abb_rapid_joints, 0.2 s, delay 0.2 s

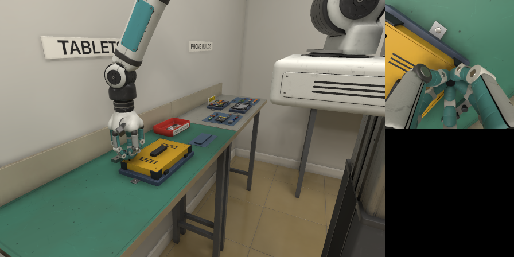R joints -15 56 95 0 30 34, 589 148 65, 0 0 -100, 95 -32 0, 9, tips 0 -11 145, 12 -4 146, 8 11 146, -7 11 145, -11 -3 145. Torso joints 866. Base. Camera 105 640 401, 43 -83 -35, -89 -46 1
MoveAbsJ [-15.5,55.6,94.8,0.2,29.5,33.8], vmax, fine, tool0;
g_MoveTo 8.9;
Set_thumb [0.0,-11.1,144.6];
Set_index [11.6,-4.0,145.5];
Set_middle [7.6,11.1,146.0];
Set_ring [-7.3,10.6,145.3];
Set_little [-11.0,-3.1,145.4];
Set_torso [866.2];
Set_base [0.0,0.0,0.0];

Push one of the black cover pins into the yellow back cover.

MoveAbsJ [-15.4,56.1,94.6,0.3,29.2,33.7], vmax, fine, tool0;
g_MoveTo 37.6;
Set_thumb [0.0,18.6,119.8];
Set_index [-29.3,10.0,101.6];
Set_middle [-17.6,-25.8,101.1];
Set_ring [18.3,-23.6,102.6];
Set_little [29.7,10.5,101.7];
Set_base [-0.1,0.1,0.0];
